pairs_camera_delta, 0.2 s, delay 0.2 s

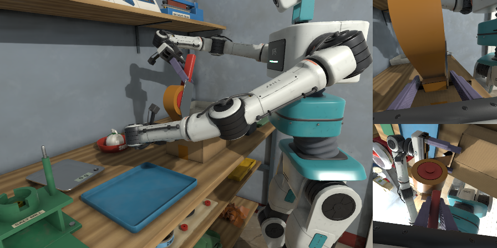R 3 -168 878, 45 77 -45, 52 19 83, 22. L -10 16 911, 56 -7 82, 82 14 -55, 84. Base. Camera 400, -3 -96 -28

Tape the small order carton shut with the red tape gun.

R: position x=-18 y=+57 z=-12 rotation rx=+8.4 ry=+1.2 rz=-5.6 grip=-22 | L: position x=+0 y=+5 z=+0 rotation rx=-0.8 ry=-0.1 rz=+0.2 grip=-1 | base forward=+0 left=+0 turn_left=+0.0
